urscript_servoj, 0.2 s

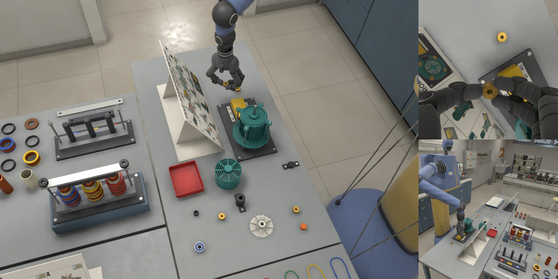R joints 93 64 -121 96 -63 0 -23, 677 -560 120, -3 1 -100, -81 58 3, 12, tips 0 -19 158, 15 16 160, -15 16 160. Torso joints 887. Base. Camera 1033 484 1357, -15 -54 -83, -96 27 0
servoj([1.6192, 1.1146, -2.1092, 1.6698, -1.0941, -0.0041, -0.4062])
rq_move(234)
set_thumb([0.000, -0.019, 0.158])
set_index([0.015, 0.016, 0.160])
set_middle([-0.015, 0.016, 0.160])
set_torso([0.887])
set_base([0.000, 0.000, 0.0000])

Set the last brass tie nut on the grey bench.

servoj([1.5651, 1.1374, -2.0855, 1.6080, -1.0587, -0.0023, -0.1435])
rq_move(255)
set_thumb([0.000, -0.015, 0.157])
set_index([0.015, 0.013, 0.159])
set_middle([-0.015, 0.013, 0.159])
set_base([0.000, 0.000, 0.0002])
